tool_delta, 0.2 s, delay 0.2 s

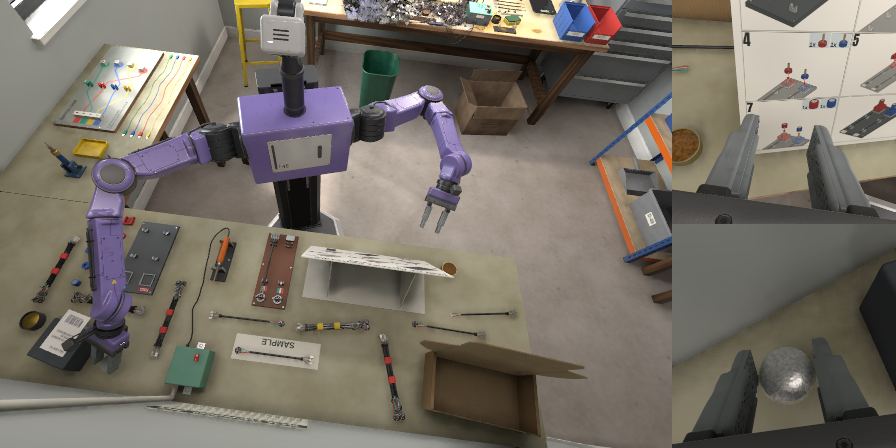R -597 994 71, -30 74 -60, -90 0 44, 45. L 357 878 473, -30 60 -74, -93 1 38, 40. Base. Camera 1057, 5 88 47, 100 -6 0

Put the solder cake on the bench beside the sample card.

R504442406505500494495 L500500500 B500500500
